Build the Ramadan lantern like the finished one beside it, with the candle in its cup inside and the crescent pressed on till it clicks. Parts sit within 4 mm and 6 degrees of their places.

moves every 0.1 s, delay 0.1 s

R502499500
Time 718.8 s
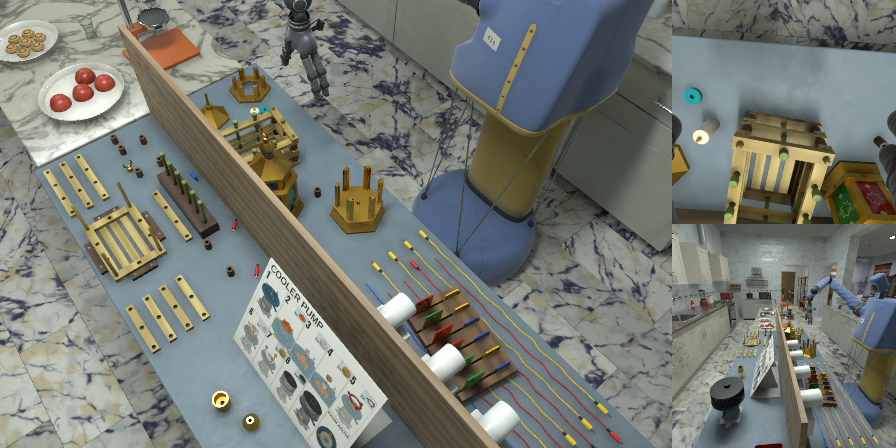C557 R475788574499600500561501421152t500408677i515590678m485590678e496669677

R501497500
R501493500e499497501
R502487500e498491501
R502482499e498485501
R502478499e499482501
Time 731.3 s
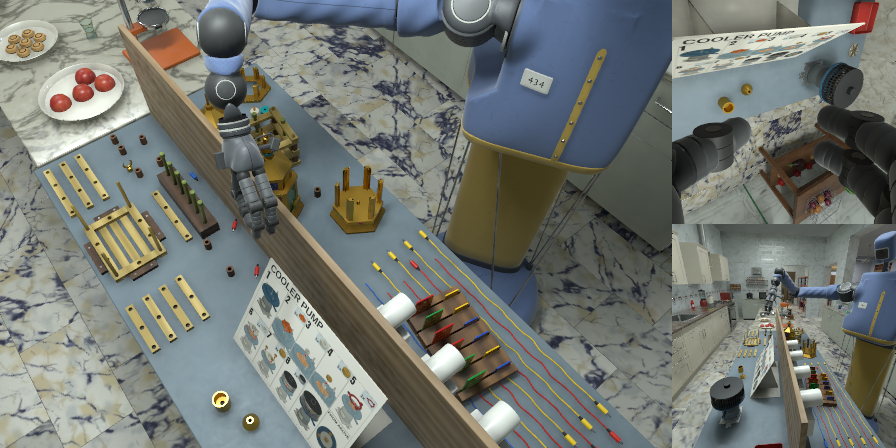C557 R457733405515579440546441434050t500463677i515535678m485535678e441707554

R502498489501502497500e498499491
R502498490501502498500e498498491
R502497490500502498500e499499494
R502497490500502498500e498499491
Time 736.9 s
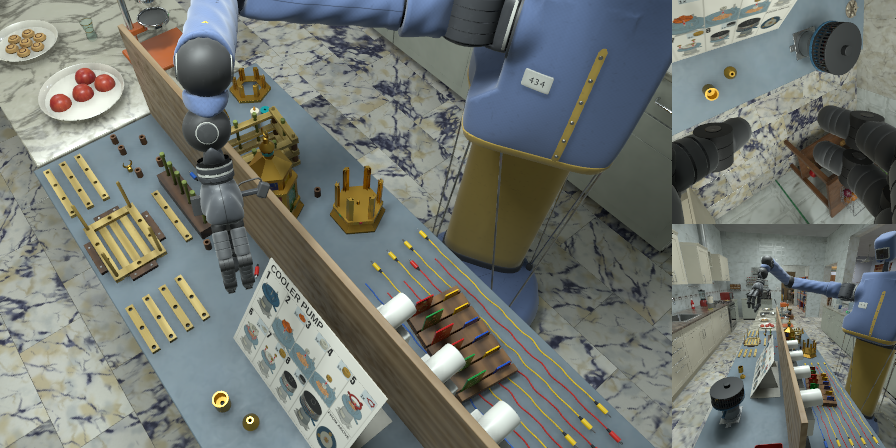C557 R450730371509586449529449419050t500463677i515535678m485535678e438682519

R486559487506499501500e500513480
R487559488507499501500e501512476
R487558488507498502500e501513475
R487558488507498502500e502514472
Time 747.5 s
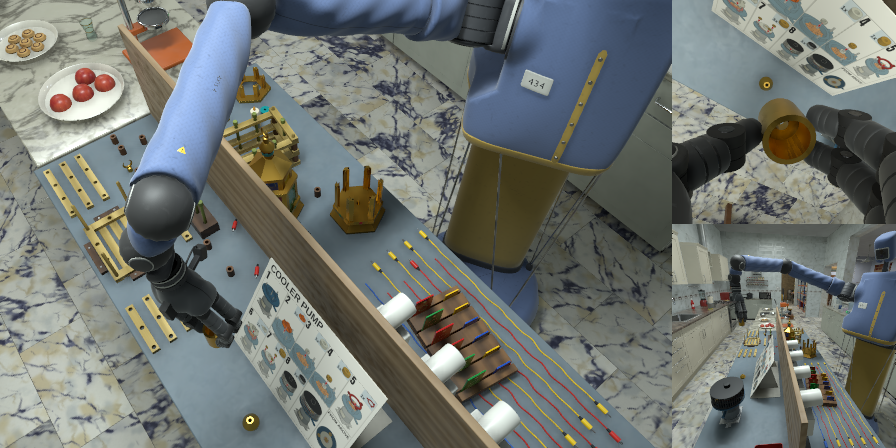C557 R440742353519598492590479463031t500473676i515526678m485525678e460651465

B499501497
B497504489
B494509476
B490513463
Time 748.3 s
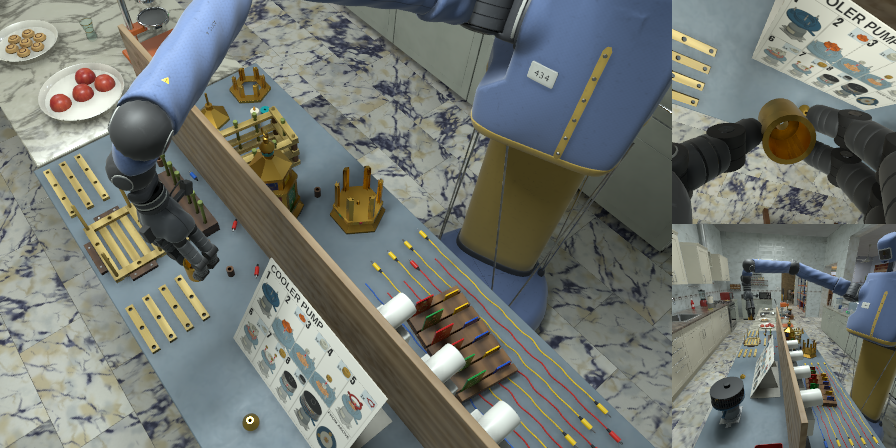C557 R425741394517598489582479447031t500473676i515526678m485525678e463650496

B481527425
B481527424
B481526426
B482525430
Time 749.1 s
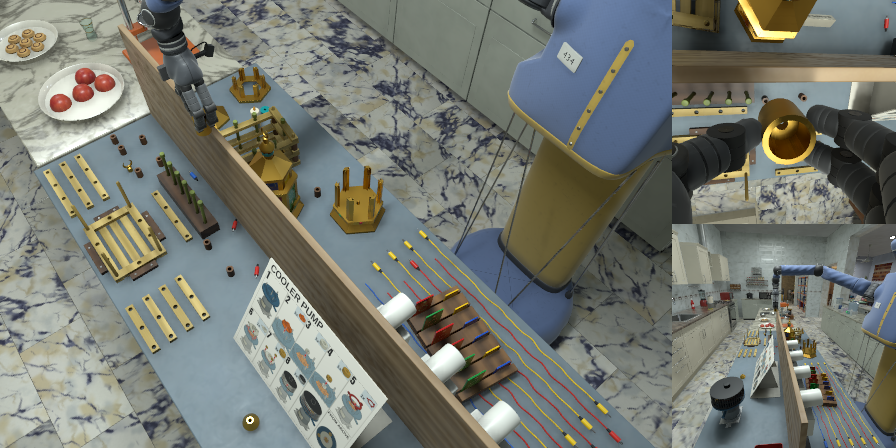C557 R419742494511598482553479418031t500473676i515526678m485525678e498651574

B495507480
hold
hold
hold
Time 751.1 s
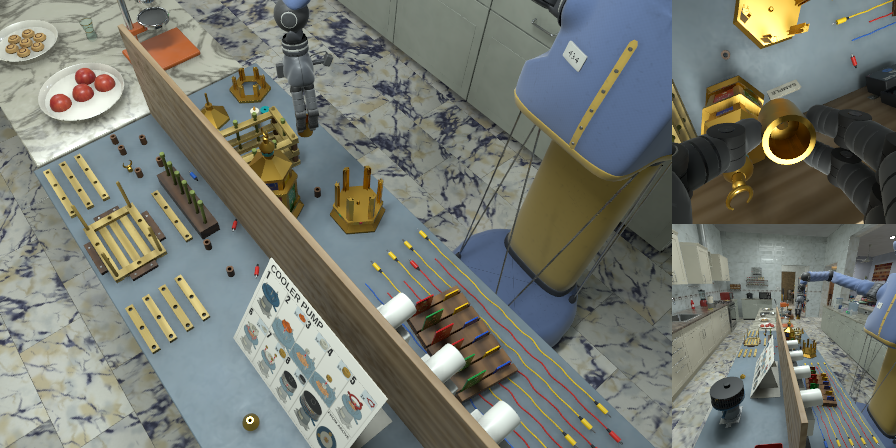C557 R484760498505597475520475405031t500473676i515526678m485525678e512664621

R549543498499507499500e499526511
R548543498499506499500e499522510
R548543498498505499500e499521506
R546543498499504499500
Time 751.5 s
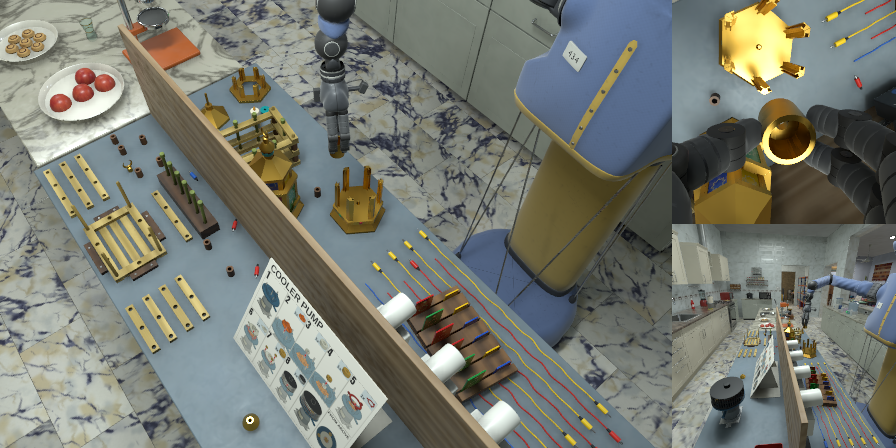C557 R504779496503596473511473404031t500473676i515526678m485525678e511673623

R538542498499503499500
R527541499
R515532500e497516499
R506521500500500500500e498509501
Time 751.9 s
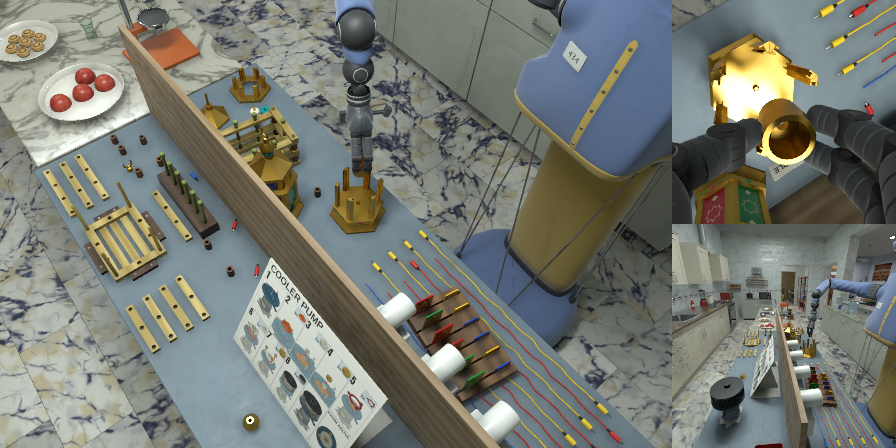C557 R515795496503596473508473404031t500473676i515526678m485525678e509680622

R502509500
hold
hold
hold
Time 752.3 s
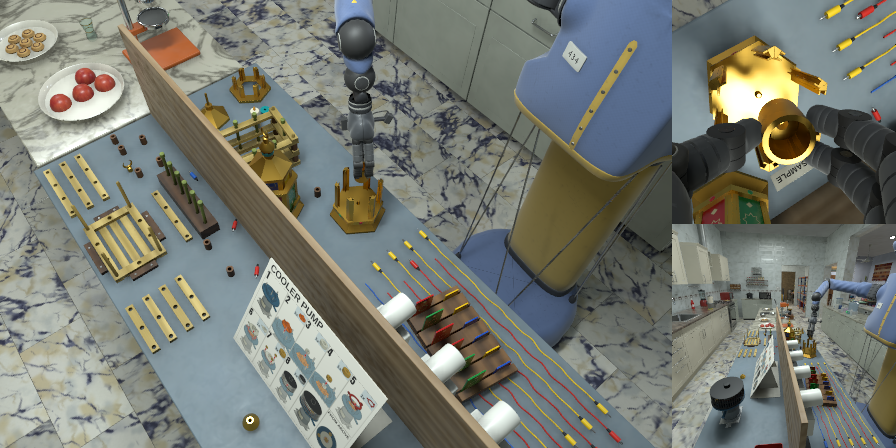C557 R515800496503596473508473404031t500473676i515526678m485525678e508682620

hold
hold
R500499500
R500500501
hold
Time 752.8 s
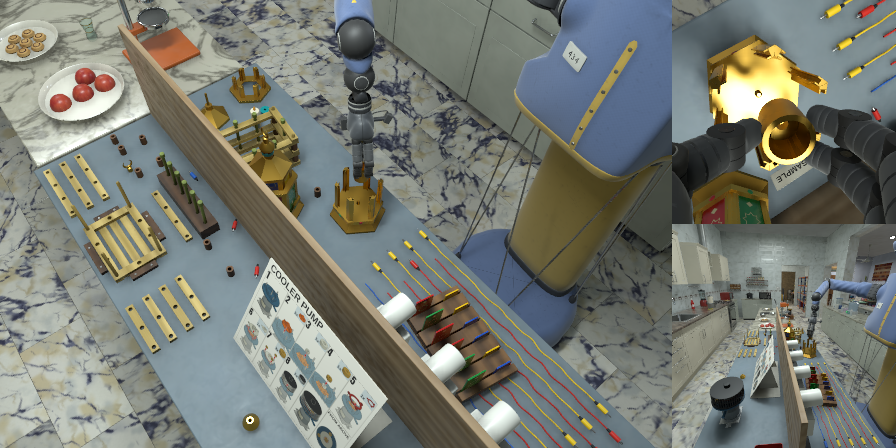C557 R515800496503596473508473404031t500473676i515526678m485525678e508682620

hold
R501498500
hold
R501500500
R500506500499501500500
R500513500
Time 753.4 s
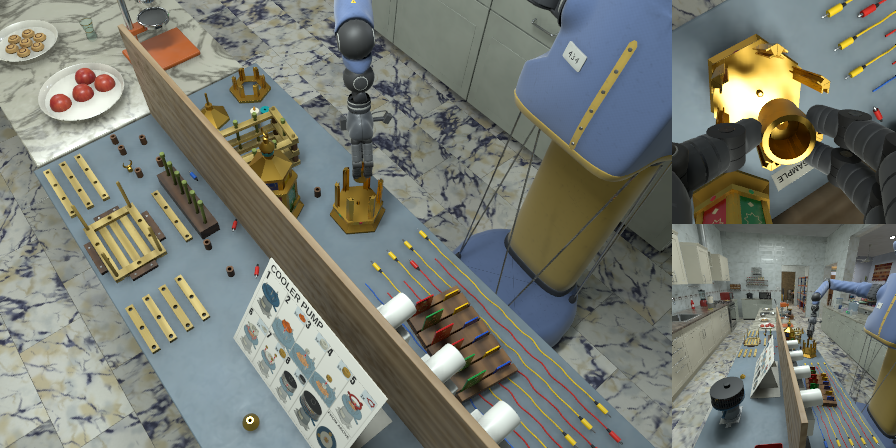C557 R515801496503596472507472404031t500473676i515526678m485525678e508683621

R500521500
R501526500e497512496
R501528500
R501528499
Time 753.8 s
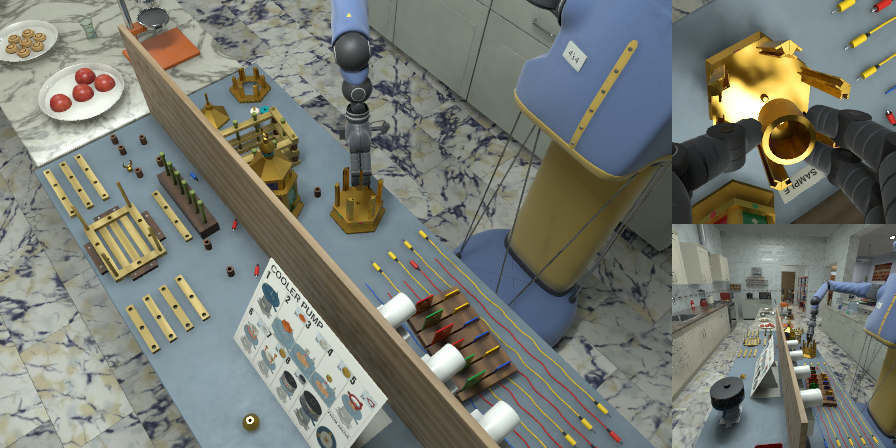C557 R514812496503596472507472404031t500473676i515526678m485525678e507688619

R502529501
R502526501
R501521501e498511495
R502515500
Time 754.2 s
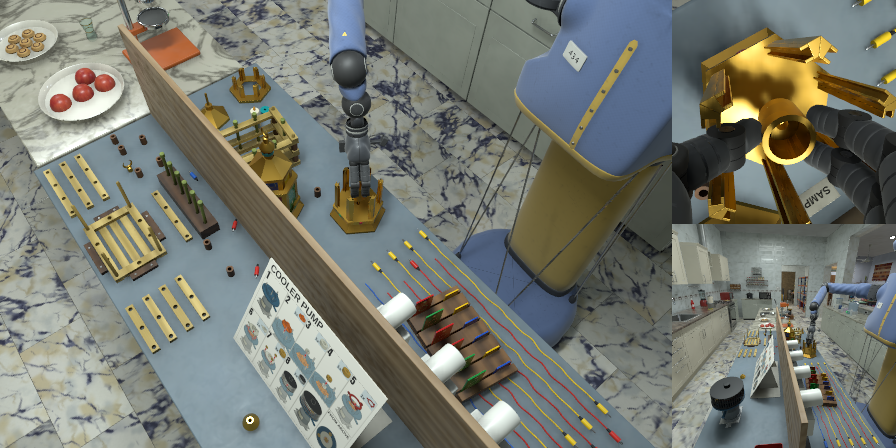C557 R514824496503596472507472404031t500473676i515526678m485525678e505694617

R502509499
R502506499
R501505500
R501504500
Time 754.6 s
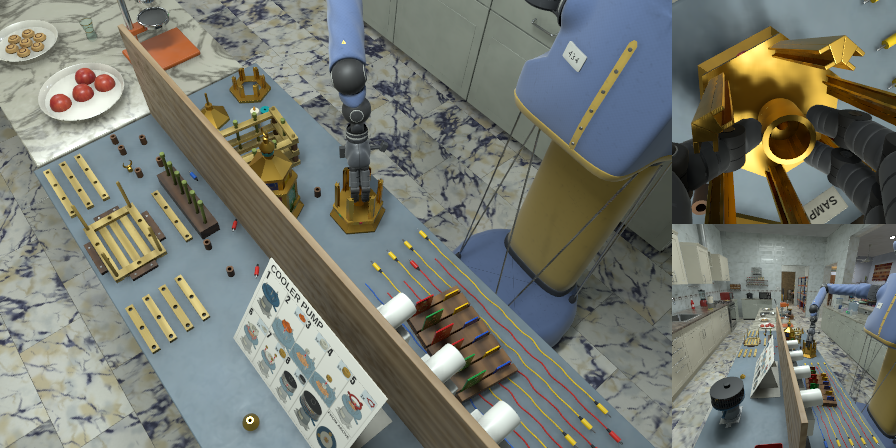C557 R514828496503596472507472404031t500473676i515526678m485525678e505696616

hold
hold
hold
R502499500
R502501500501500501500t500507498i500493498m500495499
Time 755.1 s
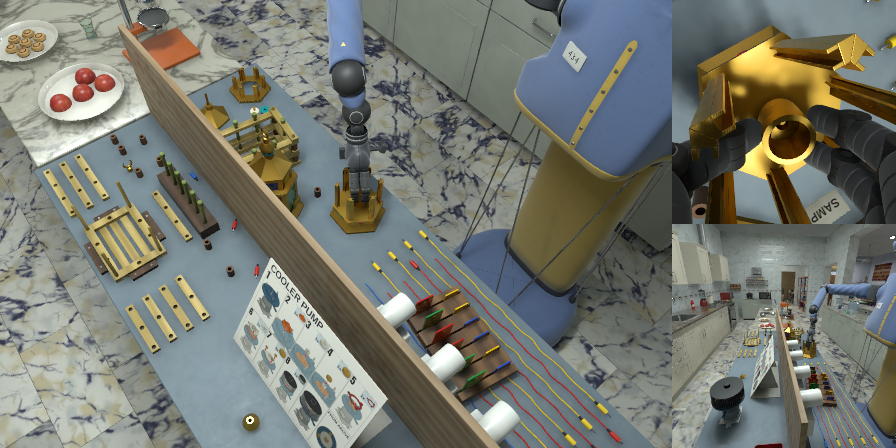C557 R514829496503596472507472404031t500473676i515526678m485525678e505696616

Rt500502500i500498500m500498500
Rt500499500i500501500m500501500
Rt500498500i500502500m500502500
R501499500t500497500i500503500m500503500
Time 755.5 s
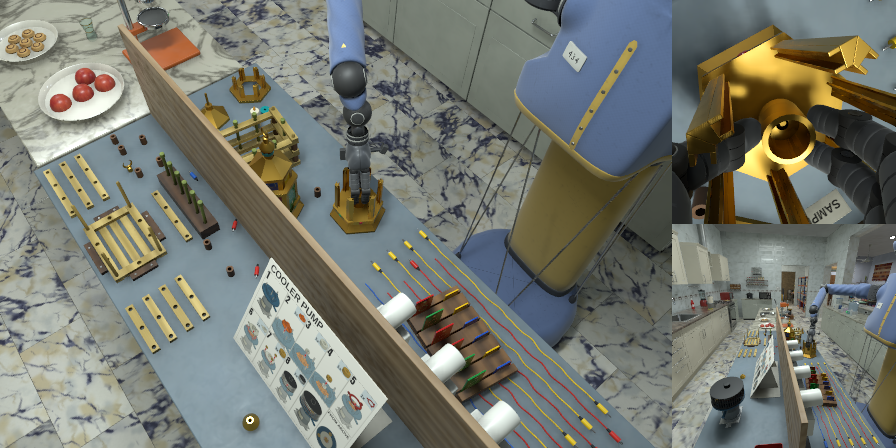C557 R514830496503596473507472404033t500471677i515527678m485527678e504696615

hold
Ri500502500m500502500
hold
hold
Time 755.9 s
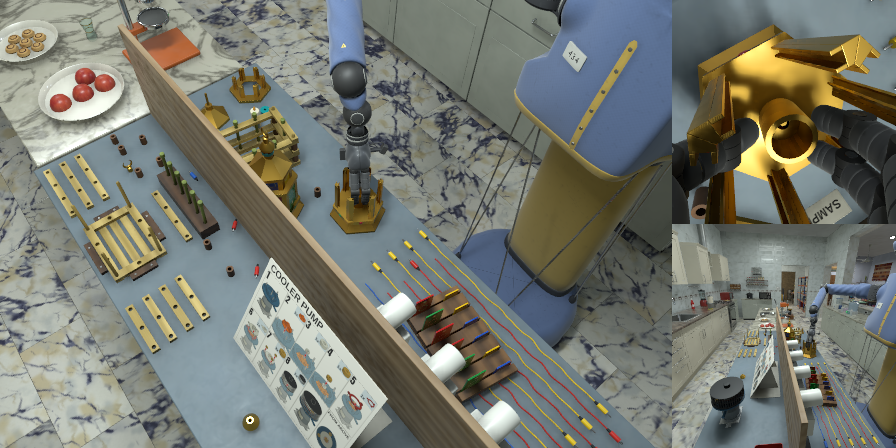C557 R514830496503596473507473404039t500469677i515531678m485530678e504697615

hold
R501490500
R501481500
R501467499e504484508
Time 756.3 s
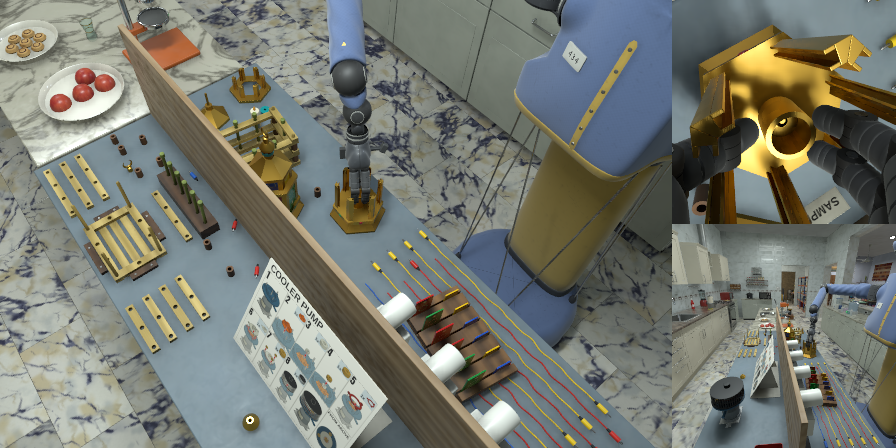C557 R514826496502596473507473404039t500469677i515531678m485530678e505695616

R501456499i500499500m500499500e506479511
R498448503500501500500e510477517
R492449511e514480523
R478463524501503500500
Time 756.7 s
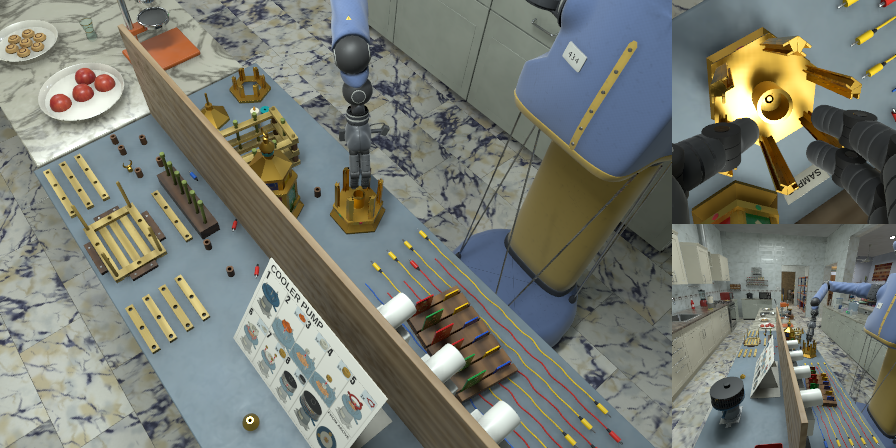C557 R513809498502596472507472404038t500469677i515530678m485529678e507688620

R466483538502506499500
R459494545502509499500
R459497546502510500500e523505535
R460497545503511501500e520503528
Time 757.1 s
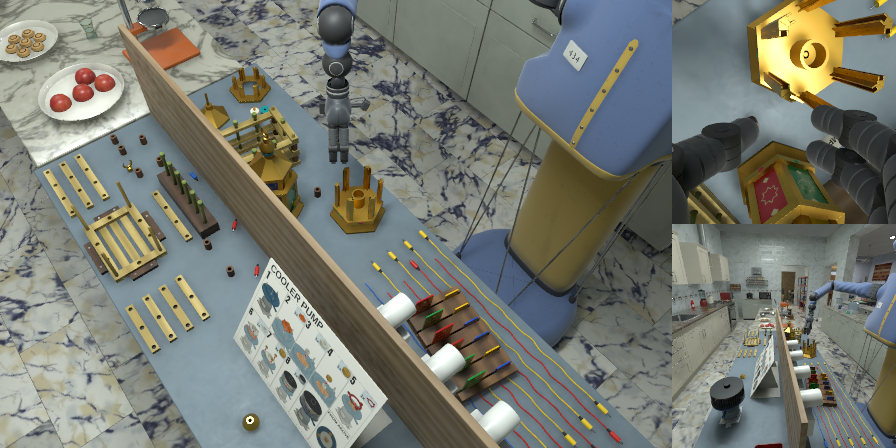C557 R496802517500597474495474404038t500469677i515530678m485529678e519686639

R460496544504512501500e518505526
R460497544504513500500e516506523
R460498545503514500500e515506519
R459497545504514501500e513505517
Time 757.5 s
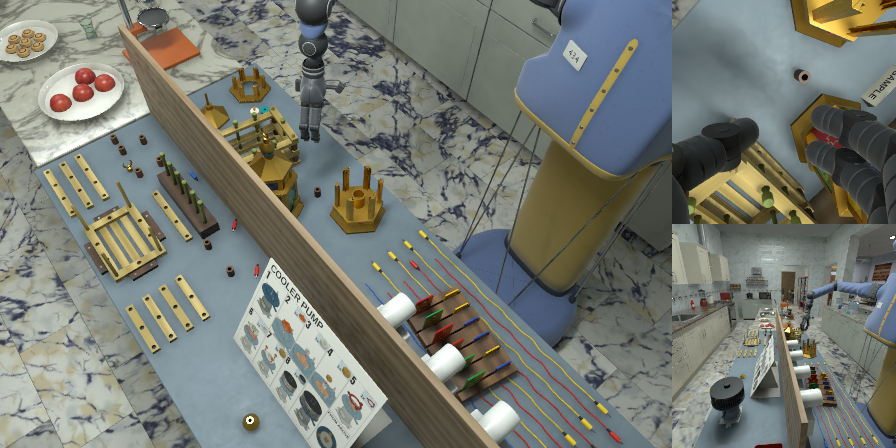C557 R478801537496597478476478405038t500469677i515530678m485529678e527688649

R459497546504514501500e510505511
R459497545504513500500m500501500e507503508
R460497545503513500500e506502506
R459497544503513500500
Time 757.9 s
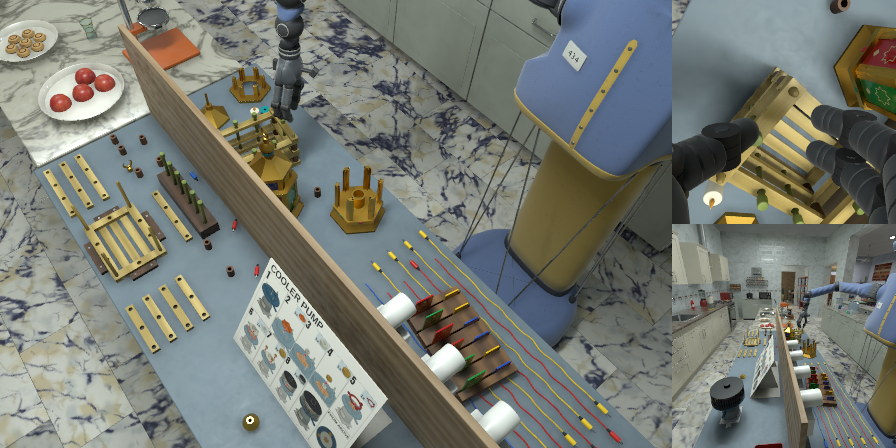C557 R460800557493598483458482411038t500469677i515530678m485530678e531690654

R459499545503512500500
R460502545503511500500
R461507544503510500500e495501495
R464518540503507501500e491499490
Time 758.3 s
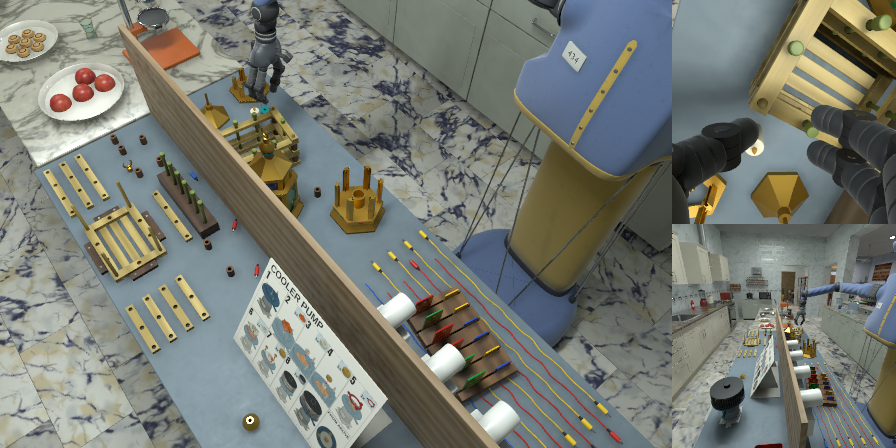C557 R445801575493599487445485418039t500469677i515530678m485530678e532691655

R469530534502505501500
R479538524
R488539514
R496530506
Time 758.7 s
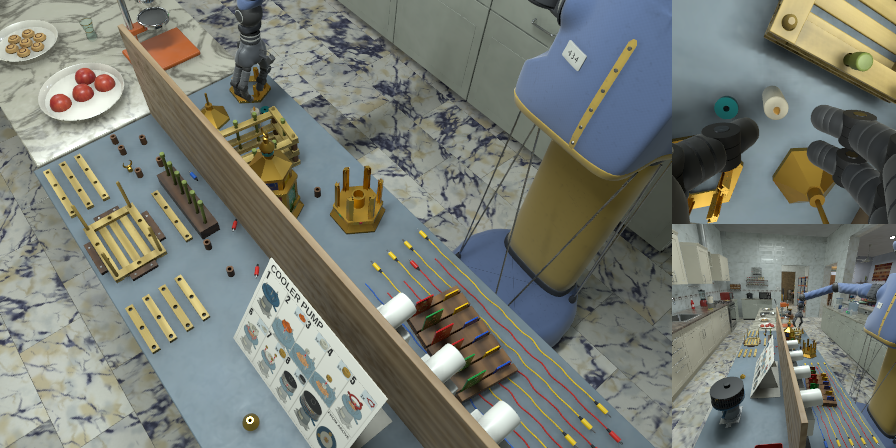C557 R433815588493599489440486421039t500469677i515530678m485530678e528692651

R500519501e495512495
R502508498e497511496
Re498505498
hold
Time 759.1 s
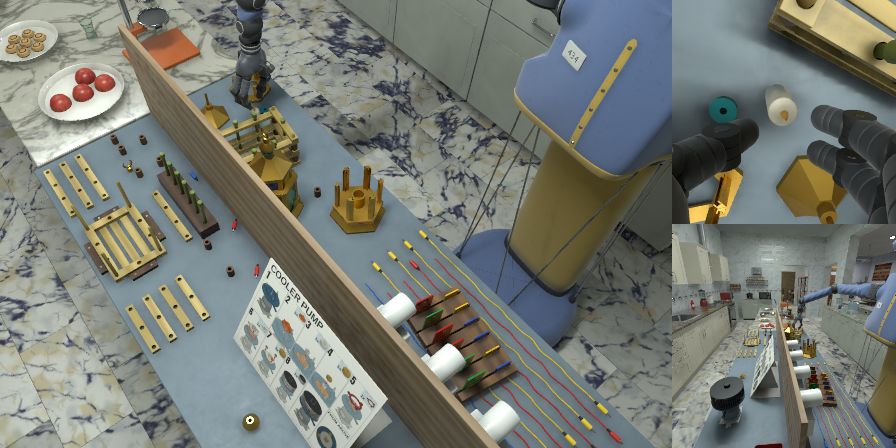C557 R432823589492599489440486421039t500469677i515530678m485530678e527696650

hold
hold
hold
R502502498
R502507497
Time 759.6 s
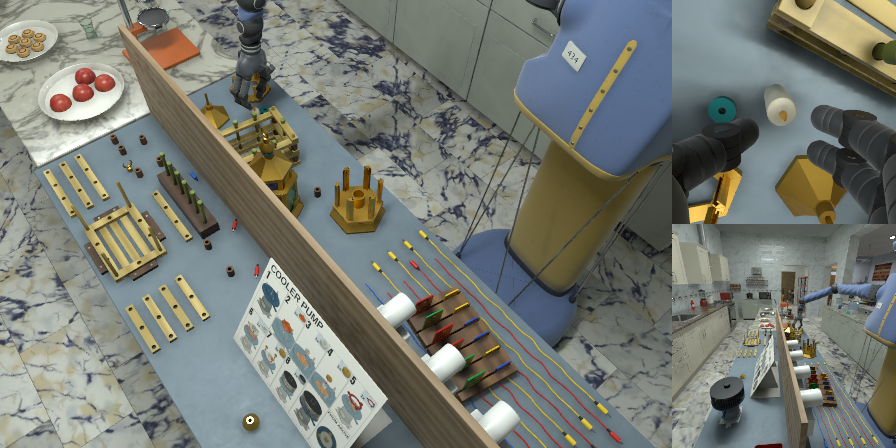C557 R432823589491599489440486421039t500469677i515530678m485530678e527696650

R502513497
R502517498
R502519500
R502518501
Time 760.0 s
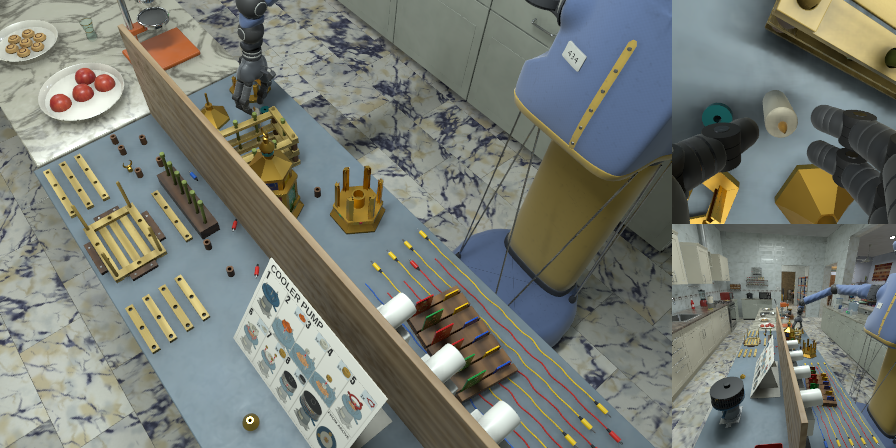C557 R432830587492599489440486421039t500469677i515530678m485530678e525698647

R502513500
R502508500
hold
hold
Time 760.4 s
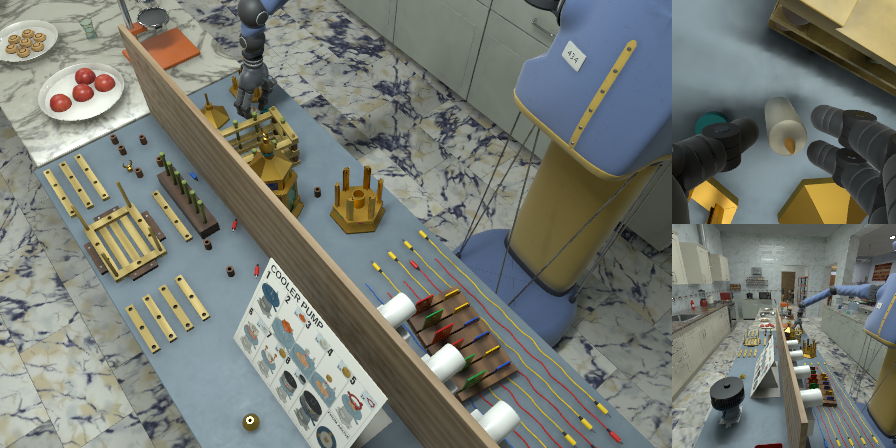C557 R433836588492599489440486421039t500469677i515530678m485530678e524700646

Rt500505500i500495500m500496500
Ri500494500m500495500
Rt500506500i500494500m500495500
Rt500506500i500494500m500495500
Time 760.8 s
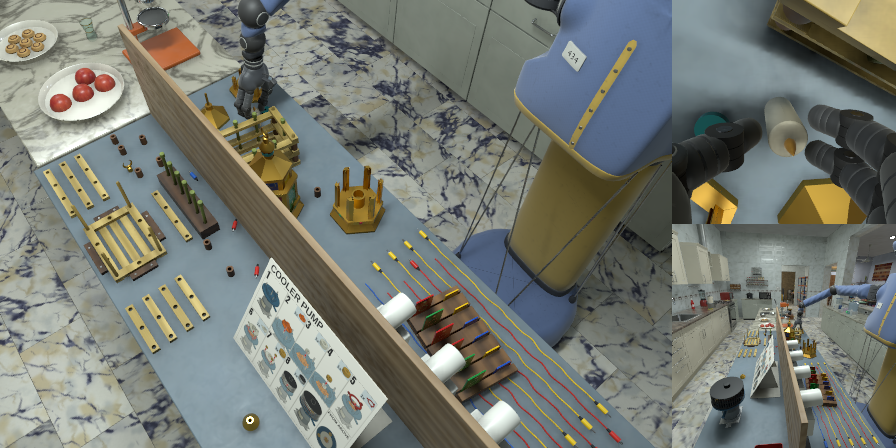C557 R433836588491599489440486421030t500473677i515525678m485526678e524700647

Rt500505500i500494500m500495500
Rt500506500i500494500m500495500
Rt500501500i500499500m500495500
Rt500502499i500497499m500499500
